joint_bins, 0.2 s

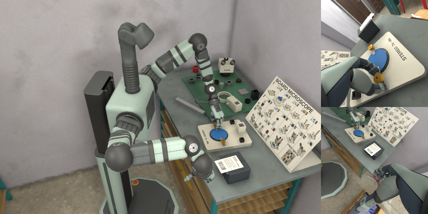R joints 162 57 27 106 63 -49 -75, 378 -306 254, -48 5 -88, 71 60 -35, 81, tips 13 -10 103, 18 89 104, 3 90 105, -11 90 102. L joints 130 20 -18 118 -37 -1 -75, 427 240 40, -2 0 -100, -62 78 2, 31, tips 13 -17 105, 20 -61 105, 5 -61 105, -9 -33 55. Torso joints 705. Base. Camera 432 -1028 1209, -19 75 -64, 98 21 -4

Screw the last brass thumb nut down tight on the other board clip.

128 128 128 128 128 128 128 255 128 128 128 128 128 128 128 128 128 128 128 128 134 118 139 156 158 195 202 98 128 128 128 128 128 128 128 128 128 128 128 128 128 128 128 128
